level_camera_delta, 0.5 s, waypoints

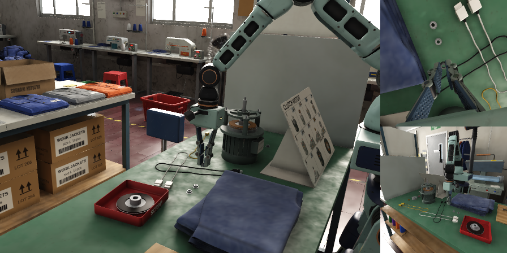R 67 440 1017, -1 100 0, -87 -1 50, 12. Base. Camera 520, 1 31 95, 100 -5 0

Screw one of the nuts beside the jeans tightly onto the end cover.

R549355637500482499488 B500500500
